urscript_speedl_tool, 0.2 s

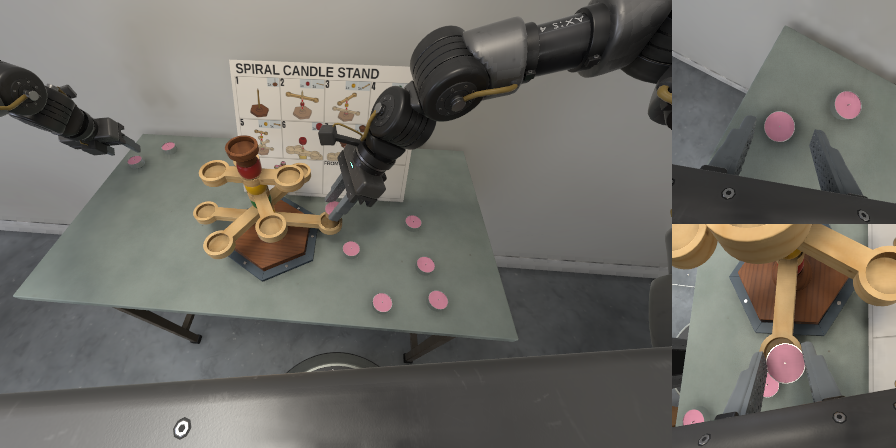R -5 409 325, -49 87 -9, -18 0 98, 36. L -574 463 564, -9 87 49, 98 0 18, 56. Base. Head -4 55. Camera 1268, 0 82 57, 100 0 0

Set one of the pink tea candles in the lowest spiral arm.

speedl(in_tool([0.007, -0.020, 0.057, 0.00, 0.00, 0.00]), a=5) # right
rq_move(254) # right
speedl(in_tool([-0.017, -0.006, 0.082, 0.00, 0.00, 0.00]), a=5) # left
rq_move(126) # left
set_base([0.000, 0.000, 0.00])
set_head([0.00, 0.00])
